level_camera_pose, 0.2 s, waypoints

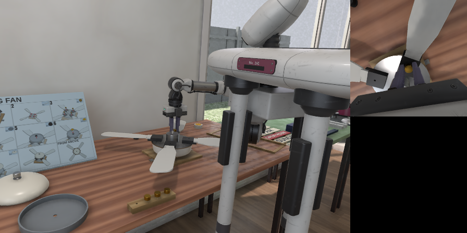R 11 385 1219, 0 100 2, 89 -1 45, 20. Base. Camera 490, 1 25 97, 100 -4 0
R503596555500600502589499545020 B500500500

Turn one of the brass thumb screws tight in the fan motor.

R503596554500600501593499537012
